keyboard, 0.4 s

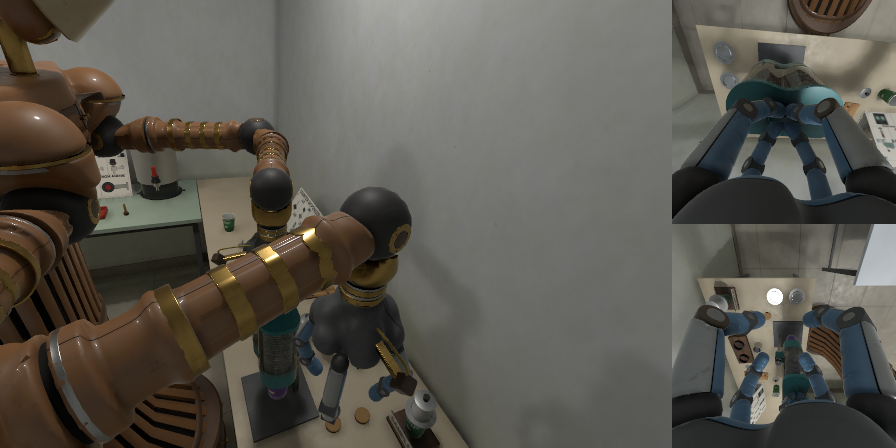R 59 450 302, 0 100 0, -93 0 36, 78, tips 0 -49 179, 49 0 179, 0 48 179, -49 0 179. L -98 528 551, 0 100 4, -96 -1 29, 11, tips 0 16 177, 14 4 176, -2 -15 177, -15 -4 176. Base. Camera 948, 5 50 87, 100 -10 0

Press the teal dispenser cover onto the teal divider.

L> d1 f4 s1 k1 x11
